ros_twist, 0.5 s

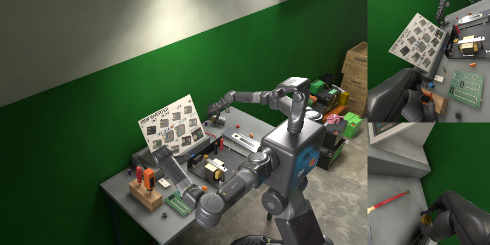R 681 -269 79, 14 -16 -98, 76 65 0, 10, tips 15 28 124, 15 63 125, 6 44 63, -10 41 57, -22 41 51. L 358 430 273, 0 0 -100, -75 66 0, 20, tips 17 -22 107, 17 -72 108, 6 -43 74, -10 -40 66, -21 -39 59. Base. Camera -527 1189 1375, 58 -57 -57, -70 -71 -1

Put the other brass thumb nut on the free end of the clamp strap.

right_twist: {linear: {x: -0.111, y: 0.097, z: 0.069}, angular: {x: -0.01, y: 0.00, z: 0.64}}
right_gripper: {position: 0.000}
right_thumb: {thumb_x: 0.000, thumb_y: 0.000, thumb_z: 0.000}
right_index: {index_x: 0.000, index_y: 0.000, index_z: 0.000}
right_middle: {middle_x: 0.000, middle_y: 0.002, middle_z: -0.001}
right_ring: {ring_x: 0.001, ring_y: 0.004, ring_z: -0.001}
right_little: {little_x: -0.001, little_y: 0.002, little_z: -0.001}
left_twist: {linear: {x: 0.000, y: 0.000, z: 0.000}, angular: {x: 0.00, y: 0.00, z: 0.00}}
left_gripper: {position: 0.021}
left_thumb: {thumb_x: 0.000, thumb_y: 0.000, thumb_z: 0.000}
left_index: {index_x: 0.000, index_y: 0.000, index_z: 0.000}
left_middle: {middle_x: 0.000, middle_y: 0.000, middle_z: 0.000}
left_ring: {ring_x: 0.000, ring_y: 0.000, ring_z: 0.000}
left_little: {little_x: 0.000, little_y: 0.000, little_z: 0.000}
cmd_vel: {linear: {x: 0.000, y: 0.000}, angular: {z: 0.000}}
